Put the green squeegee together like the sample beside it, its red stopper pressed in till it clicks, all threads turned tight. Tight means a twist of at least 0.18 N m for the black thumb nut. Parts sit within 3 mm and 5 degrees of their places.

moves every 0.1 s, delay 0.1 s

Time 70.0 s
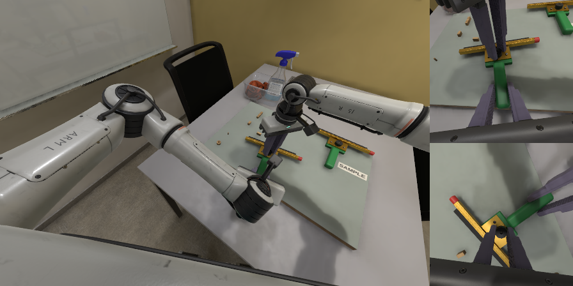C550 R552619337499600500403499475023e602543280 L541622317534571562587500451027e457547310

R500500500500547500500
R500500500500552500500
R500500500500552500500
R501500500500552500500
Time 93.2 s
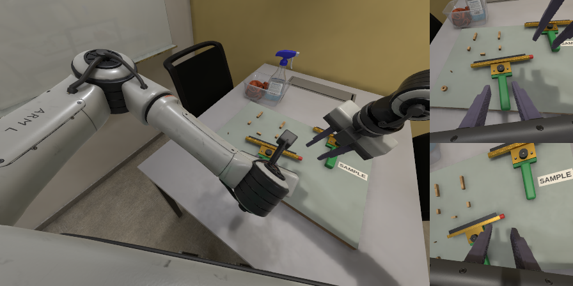C550 R580596322498595531551527418040e630538245 L539600315534571562587500451046e455533312

hold
hold
hold
hold
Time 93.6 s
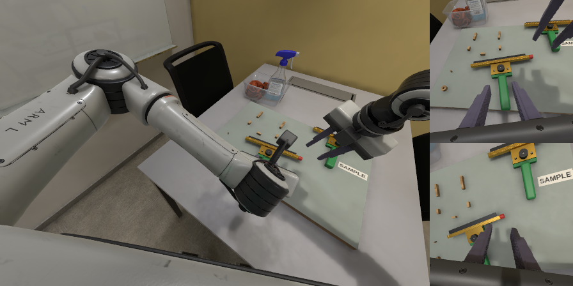C550 R580596322498595531551527418040e630538245 L539601315534571562587500451046e455533312

hold
hold
hold
hold
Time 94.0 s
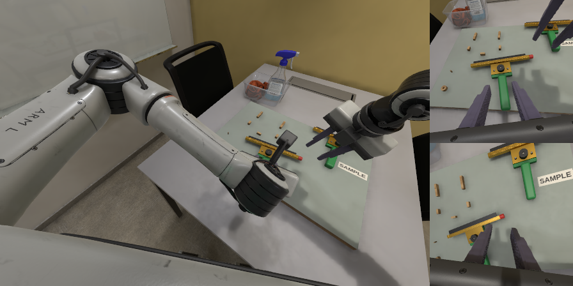C550 R580596322498595531551527418040e630538245 L539601315534571562587500451046e455533312

done
